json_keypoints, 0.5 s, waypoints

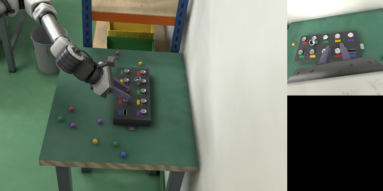R 775 -68 868, 76 -5 -64, -6 -100 1, 31. Camera 577 -927 1701, 21 69 -69, 97 -22 8
{"arm": {"points": [683.4, -62.3, 945.2, 776.5, -42.6, 867.8, 773.7, -93.5, 868.3]}}

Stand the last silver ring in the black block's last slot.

{"arm": {"points": [734.8, -77.1, 973.9, 781.2, -21.1, 875.2, 807.4, -64.8, 875.8]}}
